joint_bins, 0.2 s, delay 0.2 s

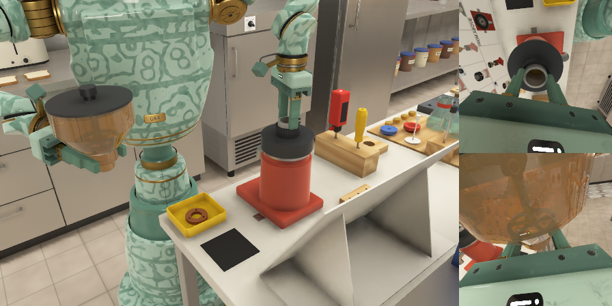R joints 88 56 -112 120 132 28 112, 517 -105 1080, 69 70 -18, 71 -70 0, 52. L joints -32 139 15 125 124 -51 154, 378 295 1031, 1 -1 -100, -100 -3 -1, 44. Torso joints 383. Base. Camera 1086 -38 1374, -85 22 -49, 27 96 -3

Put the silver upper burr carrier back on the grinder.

128 128 128 128 128 128 128 96 127 128 128 128 127 129 129 148 128 128 128 128
